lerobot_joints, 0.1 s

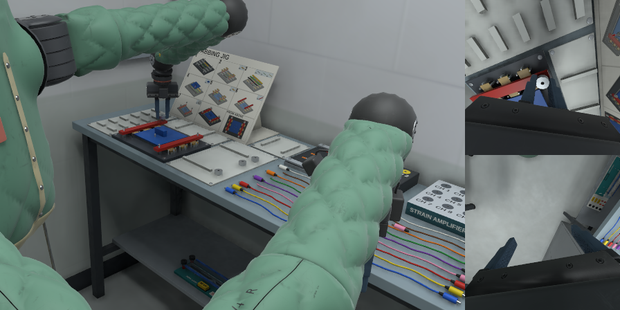R joints 82 30 -79 107 -95 98 -104, 721 -6 1072, 0 0 -100, 0 100 0, 110. L joints 100 54 110 83 -100 -64 158, 74 1053 878, 0 0 -100, 92 39 0, 23. Torso joints 723. Base. Camera 636 -672 1500, -15 91 -39, 98 19 5
{"right_j1.pos": 82.4, "right_j2.pos": 30.0, "right_j3.pos": -79.2, "right_j4.pos": 106.6, "right_j5.pos": -94.7, "right_j6.pos": 98.2, "right_j7.pos": -104.4, "right_grip.pos": 100, "left_j1.pos": 100.1, "left_j2.pos": 54.4, "left_j3.pos": 109.5, "left_j4.pos": 83.4, "left_j5.pos": -99.6, "left_j6.pos": -63.6, "left_j7.pos": 158.4, "left_grip.pos": 21, "t1.pos": 722.8, "forward.pos": 0.0, "left.pos": 0.0, "turn_left.pos": 0.0}

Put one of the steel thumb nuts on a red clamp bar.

{"right_j1.pos": 82.4, "right_j2.pos": 30.0, "right_j3.pos": -79.2, "right_j4.pos": 106.6, "right_j5.pos": -94.7, "right_j6.pos": 98.2, "right_j7.pos": -104.4, "right_grip.pos": 100, "left_j1.pos": 99.9, "left_j2.pos": 54.6, "left_j3.pos": 110.0, "left_j4.pos": 83.3, "left_j5.pos": -99.5, "left_j6.pos": -63.4, "left_j7.pos": 158.3, "left_grip.pos": 11, "t1.pos": 722.8, "forward.pos": 0.0, "left.pos": 0.0, "turn_left.pos": 0.0}
